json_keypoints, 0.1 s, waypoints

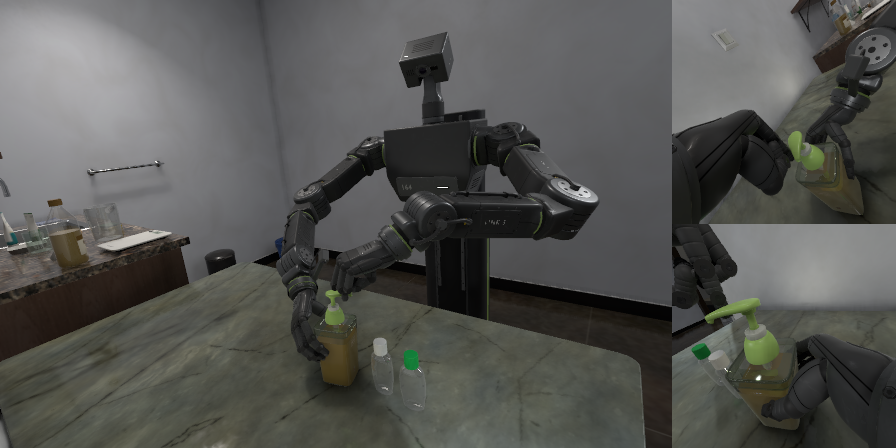R 666 51 74, -11 76 -64, 99 14 0, 56, tips 12 5 105, 17 73 106, 4 74 105, -10 73 102, -23 70 92. L 659 90 172, 19 -29 -94, -72 60 -33, 0, tips 17 -37 67, 15 -38 104, 5 -37 62, -8 -33 56, -18 -33 50. Camera 1068 440 445, -73 -63 -25, -63 77 -11
{"right": {"points": [679.7, -39.9, 150.9, 629.1, 45.9, 74.0, 703.9, 56.7, 74.0], "thumb": [11.8, 5.2, 104.6], "index": [17.4, 73.0, 105.5], "middle": [3.6, 73.8, 105.4], "ring": [-10.4, 73.4, 102.3], "little": [-23.2, 69.7, 91.7]}, "left": {"points": [636.4, 124.2, 285.0, 651.9, 95.8, 169.0, 666.4, 83.7, 175.7], "thumb": [17.3, -37.1, 67.3], "index": [14.7, -38.4, 104.0], "middle": [4.9, -36.6, 62.5], "ring": [-8.2, -33.5, 55.6], "little": [-18.4, -32.7, 50.0]}}

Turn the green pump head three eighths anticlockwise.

{"right": {"points": [678.9, -40.1, 151.6, 636.3, 46.6, 74.1, 696.7, 55.1, 74.4], "thumb": [14.8, 34.8, 99.4], "index": [17.6, 57.9, 104.4], "middle": [3.4, 64.3, 104.3], "ring": [-9.9, 68.3, 102.2], "little": [-23.2, 70.1, 91.7]}, "left": {"points": [632.3, 122.3, 285.4, 647.4, 94.5, 169.2, 661.9, 82.4, 175.7], "thumb": [17.3, -37.1, 67.2], "index": [14.9, -40.3, 104.6], "middle": [5.6, -36.1, 62.9], "ring": [-8.3, -33.5, 55.6], "little": [-18.4, -32.7, 49.9]}}
